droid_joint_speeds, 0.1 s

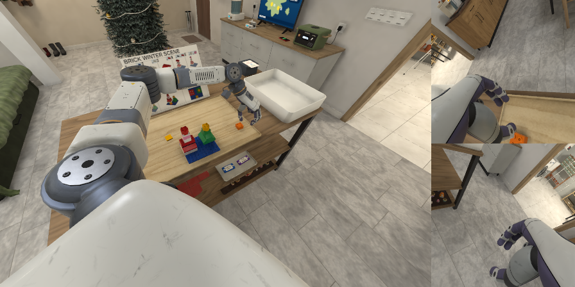R joints 112 94 -106 116 82 -60 14, 468 -431 989, 0 0 -100, 99 17 0, 38, tips 15 20 125, 24 73 126, 6 74 125, -10 40 66, -21 39 60. L joints 81 54 -88 80 116 -60 -55, 596 258 898, 0 0 -100, -30 95 0, 38, tips 15 -20 124, 24 -73 126, 7 -73 125, -10 -40 66, -21 -40 59. Torso joints 659. Base. Head 40 52. Camera 108 48 1364, 48 40 -78, 64 -77 0

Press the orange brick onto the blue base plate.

[0.02, 0.00, 0.03, -0.01, 0.03, -0.04, -0.01, 0.60, 0.000, 0.000, 0.000, 0.000, 0.000, 0.000, 0.000, 0.000, 0.000, 0.000, 0.000, 0.000, 0.000, 0.000, 0.000, 0.07, -0.41, -0.06, -0.92, 0.38, -0.90, -1.41, 0.61, 0.000, 0.000, 0.000, 0.000, 0.000, 0.000, 0.000, 0.000, 0.000, 0.000, 0.000, 0.000, 0.000, 0.000, 0.000, -0.016, 0.000, 0.000, 0.00, 0.00, 0.00]
